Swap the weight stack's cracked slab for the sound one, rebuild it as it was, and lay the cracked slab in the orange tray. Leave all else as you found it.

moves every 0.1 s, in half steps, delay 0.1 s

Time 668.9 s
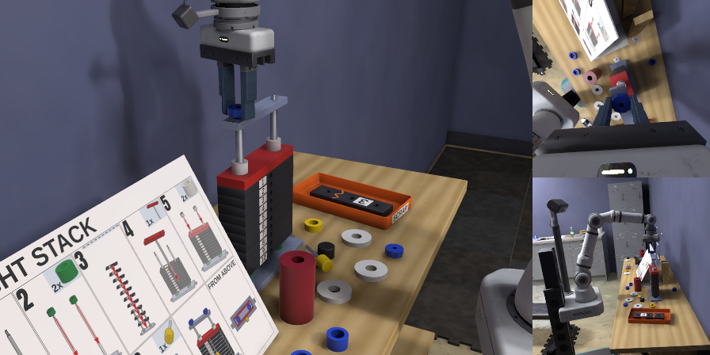C523 R487565463500600500432501574032e576499440

hold
hold
hold
R500500500500504500518
hold
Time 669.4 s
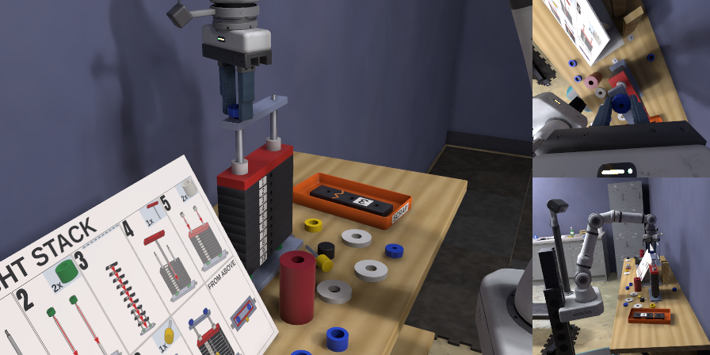C523 R487565463500600500438501578032e576499440

hold
hold
hold
hold
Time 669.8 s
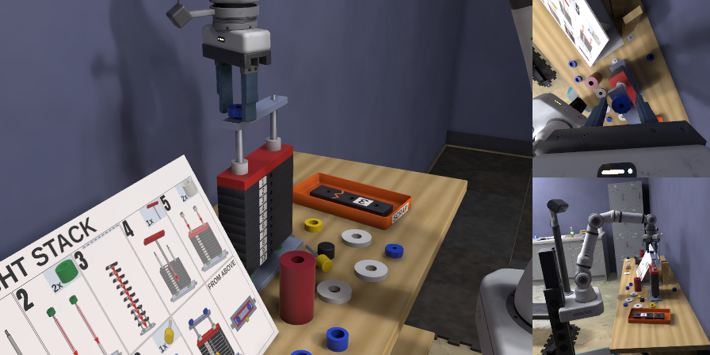C523 R487565463500600500439501579050e576499440

R500488500
R500466500
R505444502501498502500
R517434503500494500500
R537450506500484500500
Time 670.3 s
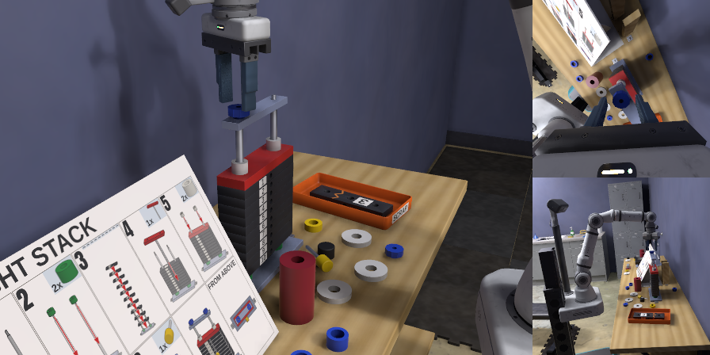C523 R487557463500600500438500579050e578498440

R557486511500472500500
R573520515500464500500
R581540517500460500500
R579552518499458498500
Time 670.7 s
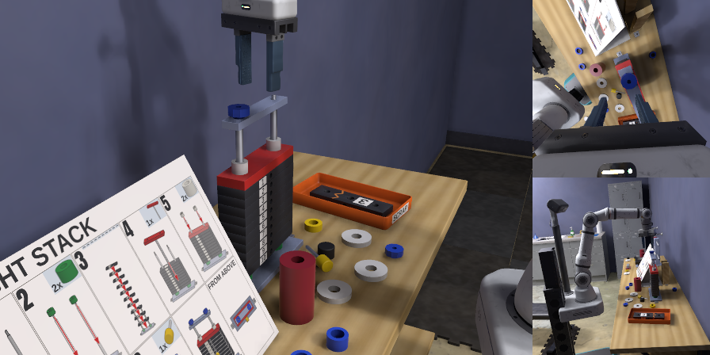C523 R499556465500600500424500565050e590495438

R577560519499458498500
R572564522500460500500
R568570524500460500500
R566572524502458499500
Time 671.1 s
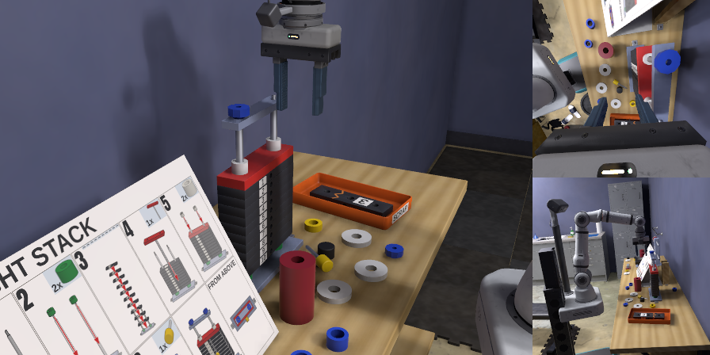C523 R512566469500600499410500544050e598493436

R565574525502458499500
R563574526500458500500
R563576526500460500500
R562576524500460500500
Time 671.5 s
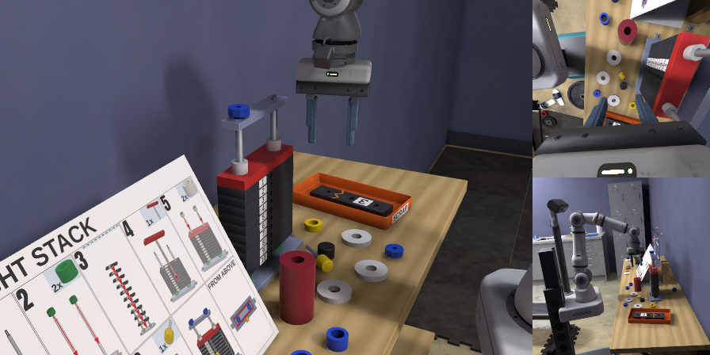C523 R527583475500600500401500513050e604493434

R562574524502460499500
R563574526502458499500
R563576526499458498500
R563578526499458498500
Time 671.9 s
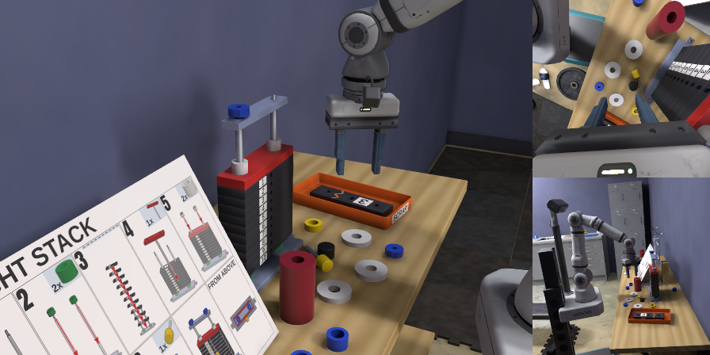C523 R539599480500600500401500485050e605493434

R563580526500458500500
R559586524502460499500
R554594522502464499500
R540590518500472500500
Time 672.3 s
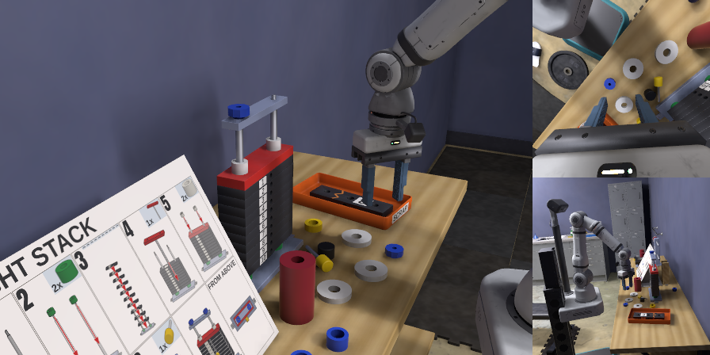C523 R551615485500600500409500458050e600493440

R523574511500484500500
R511548503
hold
hold
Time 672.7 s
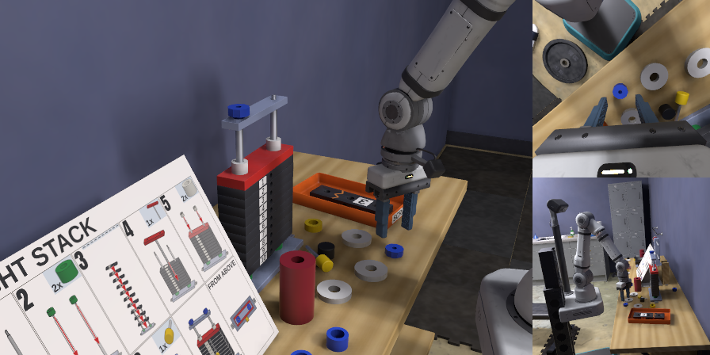C523 R556629487500600500414500449050e594495448

R500498500
hold
hold
hold
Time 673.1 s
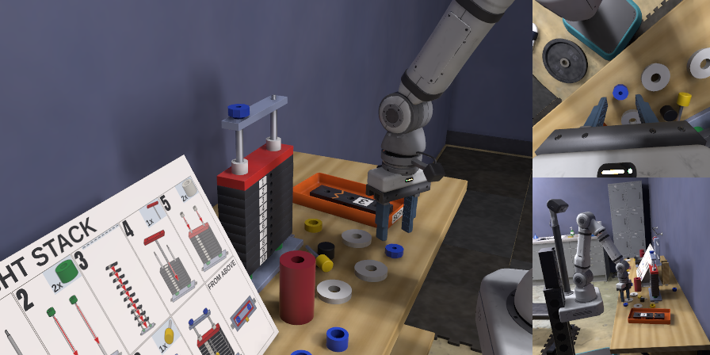C523 R556629487500600500414500450050e594495447

R502512499
R502526499
R502538499
R500542500
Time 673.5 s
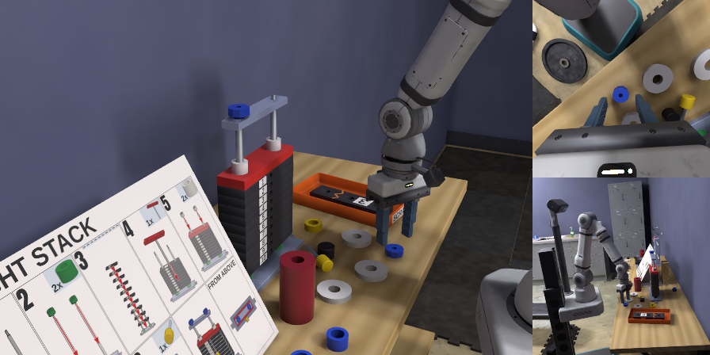C523 R556633487500600500414500450050e591496451

R500536500
R500528500
R500514500
hold
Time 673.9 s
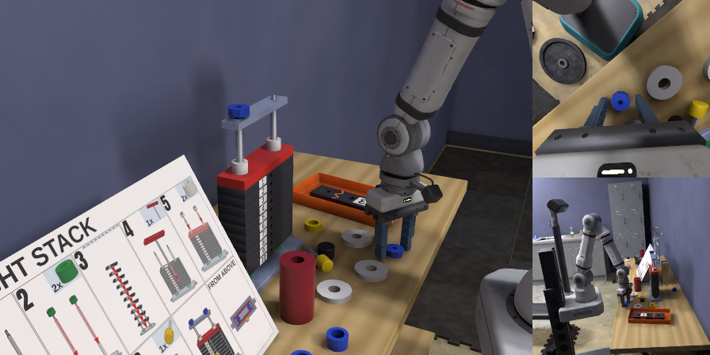C523 R556639487500600500414500450050e586498456

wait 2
R500500500500500500460
R500500500500500500460
R500500500500500500460
hold
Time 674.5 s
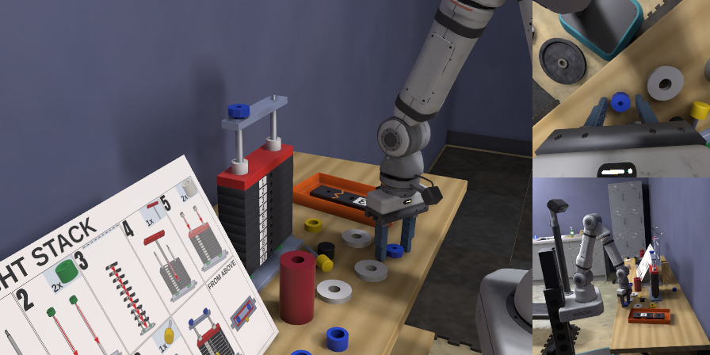C523 R556639487500600500414500450041e586498456

R500500500500500500460
hold
hold
hold
R500492500
